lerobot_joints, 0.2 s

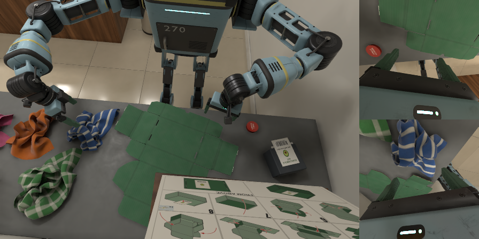R joints 102 63 -83 79 -74 88 -103, 510 -411 152, -6 33 -94, -89 -45 -10, 110. L joints 116 42 -103 110 96 -78 51, 447 172 142, -3 -8 -100, -26 -96 8, 100. Torso joints 468. Base. Camera 858 29 896, -44 -2 -90, -10 99 3
{"right_j1.pos": 101.7, "right_j2.pos": 62.8, "right_j3.pos": -83.2, "right_j4.pos": 78.7, "right_j5.pos": -73.5, "right_j6.pos": 88.3, "right_j7.pos": -102.6, "right_grip.pos": 100, "left_j1.pos": 116.4, "left_j2.pos": 42.3, "left_j3.pos": -103.0, "left_j4.pos": 109.9, "left_j5.pos": 96.4, "left_j6.pos": -77.5, "left_j7.pos": 50.9, "left_grip.pos": 91, "t1.pos": 467.8, "forward.pos": 0.0, "left.pos": 0.0, "turn_left.pos": 0.0}

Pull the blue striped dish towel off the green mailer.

{"right_j1.pos": 100.8, "right_j2.pos": 60.4, "right_j3.pos": -84.0, "right_j4.pos": 78.2, "right_j5.pos": -76.8, "right_j6.pos": 88.1, "right_j7.pos": -109.4, "right_grip.pos": 100, "left_j1.pos": 116.4, "left_j2.pos": 42.3, "left_j3.pos": -103.0, "left_j4.pos": 109.8, "left_j5.pos": 96.4, "left_j6.pos": -77.5, "left_j7.pos": 50.8, "left_grip.pos": 91, "t1.pos": 467.9, "forward.pos": -0.1, "left.pos": -0.1, "turn_left.pos": 0.0}
